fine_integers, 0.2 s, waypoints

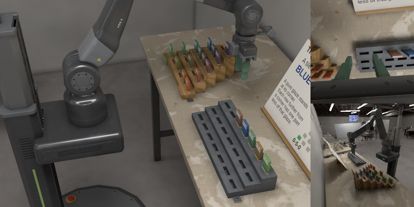R 606 -47 1016, 0 1 -100, 0 -100 -1, 45. Base. Camera 88 -1206 1802, 14 79 -59, 98 -20 -3
60629,-4713,101619,-31352,-28,5,4493,0,0,0

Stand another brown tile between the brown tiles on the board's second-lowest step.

58905,-9717,100814,-31400,-20,28,4492,0,12,-2
